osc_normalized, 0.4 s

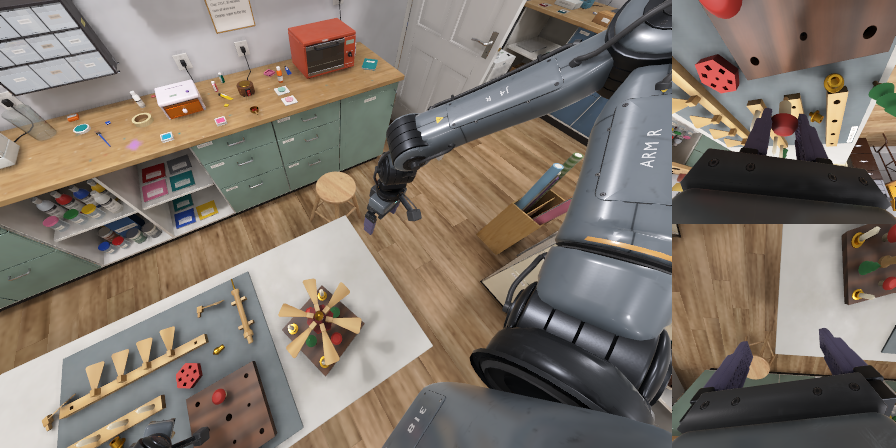R 370 -385 297, 0 0 -100, 0 100 0, 94. L 378 383 118, 28 33 -90, -76 65 0, 34. Base. Camera 208 -47 861, 37 -35 -86, -69 -72 0

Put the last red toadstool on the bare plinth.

[0.000, 0.000, 0.000, 0.000, 0.000, 0.000, -1.00, -0.446, -0.357, 0.057, -0.009, -0.002, 0.147, 0.99, 0.000, 0.000, 0.000]
